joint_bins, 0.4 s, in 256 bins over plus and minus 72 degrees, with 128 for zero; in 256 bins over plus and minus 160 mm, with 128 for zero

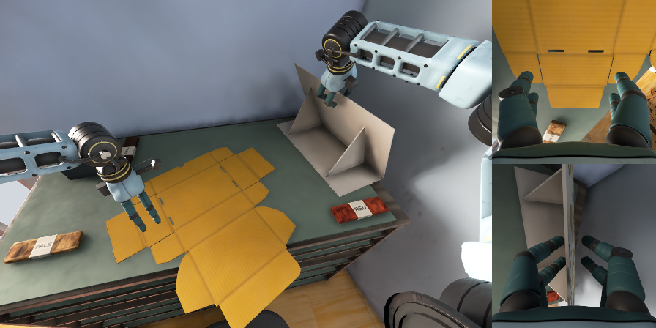R joints 115 46 -114 74 -104 81 -79, 631 -409 1048, 34 -41 -85, 17 -86 48, 24, tips 19 -21 130, 19 19 131, -19 19 131, -19 -19 131. L joints 114 46 -127 107 -79 68 -102, 459 203 893, 0 0 -100, -91 -41 0, 112, tips 19 66 131, 19 -66 131, -19 -66 131, -19 66 131. Torso joints 667. Base. Head -12 48. Camera 131 -17 1365, 65 -14 -74, -21 -98 0

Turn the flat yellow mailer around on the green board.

129 127 129 128 129 130 128 57 128 130 129 128 127 128 128 128 128 128 129 129 128 128 128 128 128 128 128 255 128 128 128 128 128 128 128 128 128 128 128 128 128 128 128 128 128 128
